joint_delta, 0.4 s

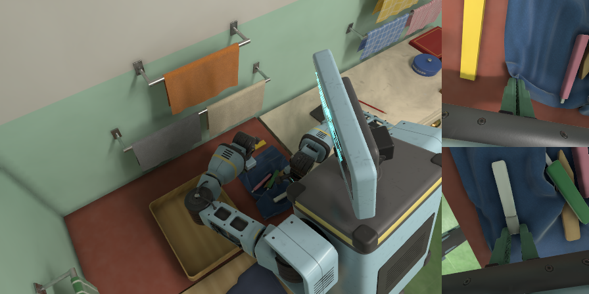R joints 82 24 -93 128 59 -94 19, 278 -55 24, -1 1 -100, 99 -11 -1, 16. L joints 93 19 -88 91 -108 86 -21, 477 51 32, -1 0 -100, -100 5 1, 2. Torso joints 444. Base. Camera -16 511 1220, 45 -32 -83, -61 -79 -3

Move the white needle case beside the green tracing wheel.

R495501495495492505497493 L500500500500500500500501 B500500500
